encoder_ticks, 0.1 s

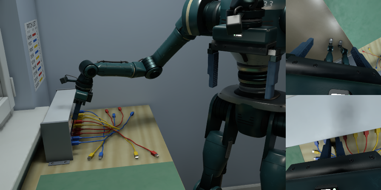R joints 8 41 12 84 29 -83 26, 445 -561 137, 27 -22 -94, -64 -77 0, 14. L joints 106 34 -93 81 102 -98 47, 524 180 426, 0 0 -100, 0 -100 0, 110. Torso joints 483. Base. Camera 1074 430 615, -68 -65 -33, -68 73 -4
2143,2510,2184,2999,2376,1107,2342,14,3253,2435,986,2969,3211,938,2587,110,483,0,0,2048

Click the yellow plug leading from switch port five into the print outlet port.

2144,2510,2183,3000,2378,1100,2342,24,3253,2434,986,2968,3211,938,2587,110,483,0,0,2048
